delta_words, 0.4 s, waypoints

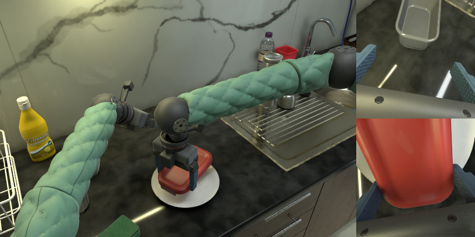R -20 602 567, 1 100 2, 82 0 -58, 97. L -111 573 804, 47 62 63, 81 0 -59, 110. Camera 670, -1 58 81, 100 3 0

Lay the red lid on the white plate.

R down 14 near 1 tipaway 0 close 10 L right 0
